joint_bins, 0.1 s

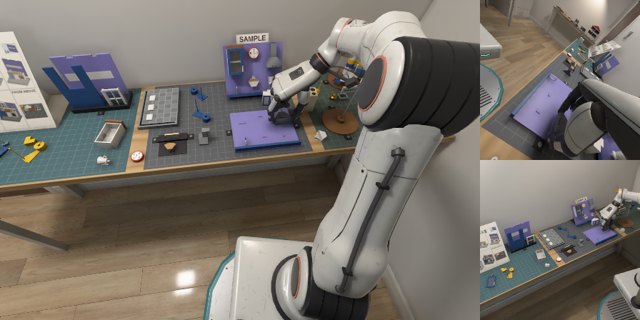R joints 7 23 90 5 99 -152, 573 58 37, 2 2 -100, -25 97 1, 31, tips 21 31 176, 21 101 178, 9 64 89, -14 61 79, -31 59 72. Torso joints 327. Base. Camera 12 162 582, 56 5 -83, 9 -100 0

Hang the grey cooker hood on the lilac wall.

128 127 127 127 129 129 29 128 128 128 128 128 128 128 128 128 128 128 128 128 128 128 128 128 128 128
